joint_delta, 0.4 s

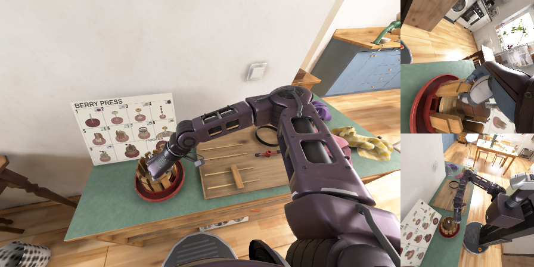R joints 94 27 -108 119 96 -34 -40, 362 77 943, 23 16 -96, -50 87 3, 12, tips 13 22 104, 13 56 105, 5 38 53, -9 36 47, -18 35 43. Torso joints 665. Base. Camera 129 -16 1386, 67 -13 -74, -19 -98 0

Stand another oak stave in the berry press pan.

R488506496501488510496488t501512497i501489497m500500501r500500500l500500500 B500500500
